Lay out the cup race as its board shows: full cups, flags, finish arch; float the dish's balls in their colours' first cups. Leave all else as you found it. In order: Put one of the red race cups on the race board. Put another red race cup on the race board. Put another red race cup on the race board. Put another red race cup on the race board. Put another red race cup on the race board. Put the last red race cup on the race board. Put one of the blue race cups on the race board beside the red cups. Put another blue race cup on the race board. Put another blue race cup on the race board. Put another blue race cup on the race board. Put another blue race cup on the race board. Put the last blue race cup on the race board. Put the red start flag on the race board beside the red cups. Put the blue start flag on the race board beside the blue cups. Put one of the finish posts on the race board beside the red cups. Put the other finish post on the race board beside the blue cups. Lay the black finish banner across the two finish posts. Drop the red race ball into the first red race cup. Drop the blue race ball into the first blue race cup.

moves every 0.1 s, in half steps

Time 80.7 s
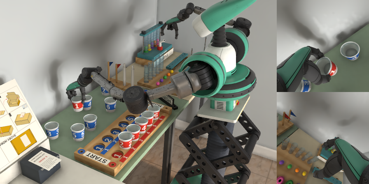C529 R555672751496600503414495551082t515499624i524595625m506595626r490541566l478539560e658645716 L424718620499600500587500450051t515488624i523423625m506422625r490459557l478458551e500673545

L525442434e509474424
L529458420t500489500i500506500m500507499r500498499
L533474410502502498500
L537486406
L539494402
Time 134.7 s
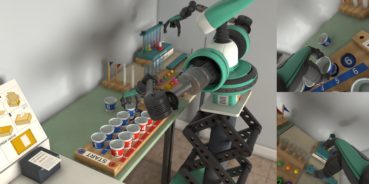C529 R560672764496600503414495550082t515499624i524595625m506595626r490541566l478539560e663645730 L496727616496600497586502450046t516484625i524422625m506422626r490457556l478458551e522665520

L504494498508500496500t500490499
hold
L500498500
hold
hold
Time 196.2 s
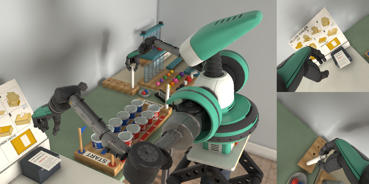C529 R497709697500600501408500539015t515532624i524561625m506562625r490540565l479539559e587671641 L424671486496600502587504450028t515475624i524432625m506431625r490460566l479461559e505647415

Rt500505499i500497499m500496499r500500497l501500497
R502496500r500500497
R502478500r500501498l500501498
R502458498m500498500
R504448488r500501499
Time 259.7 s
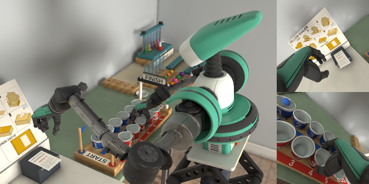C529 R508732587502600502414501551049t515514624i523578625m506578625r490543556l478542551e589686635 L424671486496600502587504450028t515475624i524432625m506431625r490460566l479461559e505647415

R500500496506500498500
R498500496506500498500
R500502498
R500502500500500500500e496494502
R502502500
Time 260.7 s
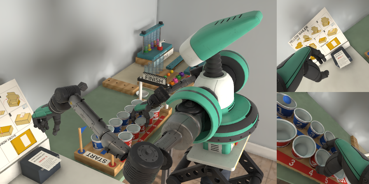C529 R508732586503600505414500551048t515515624i524577625m506578625r490543556l478542551e587686634 L424671486496600502587504450028t515475624i524432625m506431625r490460566l479461559e505647415

Rt500504500i500501500m500499500r500499502l500499501
Rt500492501i500511501m500510501r500499504l501498503
Rt500485500i500517500m500517500r500496507l501498507
Rt500484500i500515500m500516500r500498508
Ri500508499m500509499r500499505
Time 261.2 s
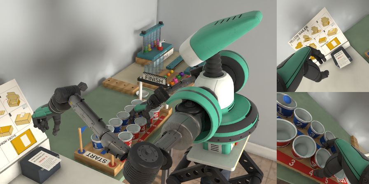C529 R508733586503600505414500551079t515500624i524594626m506594626r490540564l479539558e587686634 L424671486496600502587504450028t515475624i524432625m506431625r490460566l479461559e505647415

Rt500496500r500501503l500500502
hold
R500496500r500500501
R502474500
R502448502
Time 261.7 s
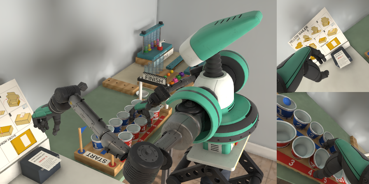C529 R508729586503600504414500551082t515498624i524595625m506596625r490540566l479539559e586686634 L424671486496600502587504450028t515475624i524432625m506431625r490460566l479461559e505647415

R504430516
R510420532
R515414552
R517410562e540440530
R519410568
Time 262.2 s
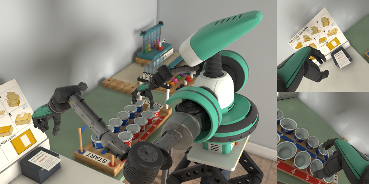C529 R511707598503600504414500551082t515498624i524595625m506596625r490540566l479539559e591675640 L424671486496600502587504450028t515475624i524432625m506431625r490460566l479461559e505647415

R519408568502500500500
R519410568
R517412566
R515424556500500498500
R512442542
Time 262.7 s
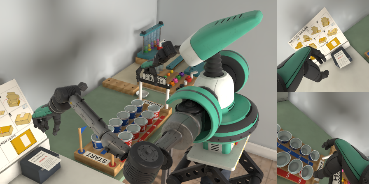C529 R515685614503600504414500551082t515498624i524595625m506596625r490540566l479539559e603662644 L424671486496600502587504450028t515475624i524432625m506431625r490460566l479461559e505647415

R508468524
hold
hold
hold
hold
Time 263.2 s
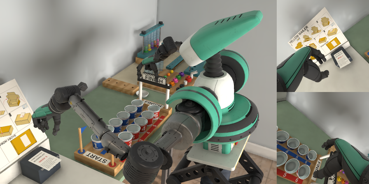C529 R516682616503600504414501551082t515498624i524595625m506596625r490540566l479539559e605661645 L424671486496600502587504450028t515475624i524432625m506431625r490460566l479461559e505647415

hold
hold
hold
hold
R500500500
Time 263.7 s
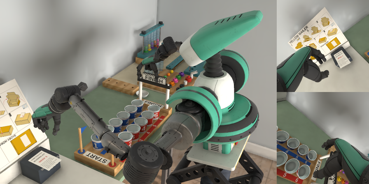C529 R516682616503600504414500551082t515498624i524595625m506596625r490540566l479539559e605661645 L424671486496600502587504450028t515475624i524432625m506431625r490460566l479461559e505647415

hold
hold
R500500500
hold
hold
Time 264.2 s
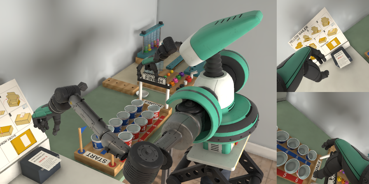C529 R516683616503600504414500551082t515498624i524595625m506596625r490540566l479539559e605661645 L424671486496600502587504450028t515475624i524432625m506431625r490460566l479461559e505647415

hold
hold
hold
hold
hold
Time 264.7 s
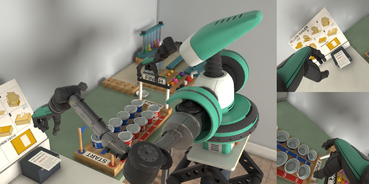C529 R516683616503600504414500551082t515498624i524595625m506596625r490540566l479539559e605661645 L424671486496600502587504450028t515475624i524432625m506431625r490460566l479461559e505647415

done
